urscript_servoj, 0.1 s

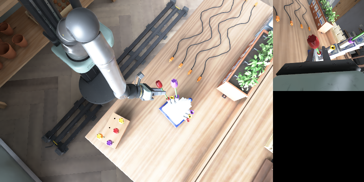R joints 4 34 -4 128 -62 -58 -31, 570 93 159, 63 66 -42, 69 -22 69, 24. Torso joints 540. Base. Camera 632 -172 1038, -18 20 -96, 77 64 -1
servoj([0.0741, 0.6009, -0.0698, 2.2270, -1.0891, -1.0078, -0.5414])
rq_move(200)
set_torso([0.540])
set_base([0.000, 0.000, 0.0000])

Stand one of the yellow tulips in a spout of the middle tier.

servoj([0.1140, 0.5636, -0.0867, 2.2698, -1.1181, -1.0278, -0.5111])
